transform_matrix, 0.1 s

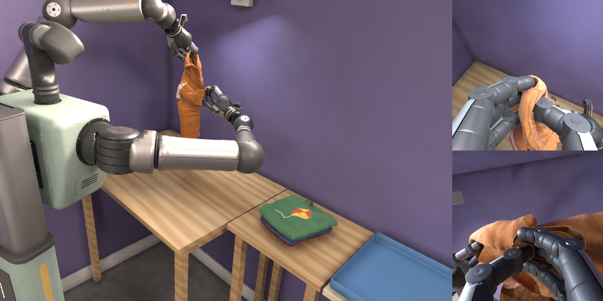R 674 -132 394, 28 90 34, 10 33 -94, 0, tips 0 -3 142, 23 -2 142, 0 13 148, -23 -2 143. L 649 -65 533, 75 4 -66, 8 -100 3, 0, tips 0 5 143, 23 -2 144, 0 -12 147, -23 -3 144. Base. Camera -514 -851 788, 80 41 -43, 48 -87 6
right matrix: 0.954 0.102 0.281 0.674 -0.299 0.326 0.897 -0.132 0.000 -0.940 0.342 0.394; gripper: 0.000; thumb: 0.000 -0.003 0.142; index: 0.023 -0.002 0.142; middle: 0.000 0.013 0.148; ring: -0.023 -0.002 0.143
left matrix: 0.661 0.077 0.746 0.649 0.073 -0.997 0.039 -0.065 0.747 0.029 -0.664 0.533; gripper: 0.000; thumb: 0.000 0.005 0.143; index: 0.023 -0.002 0.144; middle: 0.000 -0.012 0.147; ring: -0.023 -0.003 0.144
base: 0.000 0.000 0.000

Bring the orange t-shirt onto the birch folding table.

right matrix: 0.953 0.104 0.285 0.673 -0.304 0.326 0.895 -0.135 0.000 -0.940 0.342 0.394; thumb: 0.000 0.007 0.136; index: 0.023 -0.001 0.143; middle: 0.000 -0.002 0.142
left matrix: 0.664 0.091 0.743 0.649 0.091 -0.995 0.040 -0.064 0.743 0.041 -0.668 0.533; thumb: 0.000 -0.004 0.138; index: 0.023 -0.001 0.144; middle: 0.000 -0.001 0.143; ring: -0.023 -0.003 0.143
